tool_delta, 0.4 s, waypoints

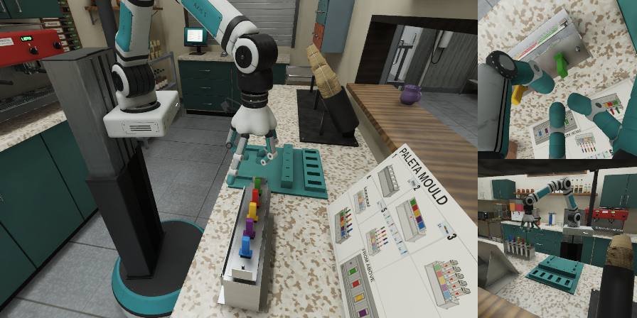R 36 325 505, 1 100 0, 99 -1 -17, 21, tips 0 -19 133, 112 -37 130, 11 15 132, -11 15 133, -113 -37 129. Base. Camera 561, 0 54 84, 100 0 0

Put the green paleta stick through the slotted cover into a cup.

R500443465500500500501t500500500i500500500m500500500r500500500l499500499 B500500500
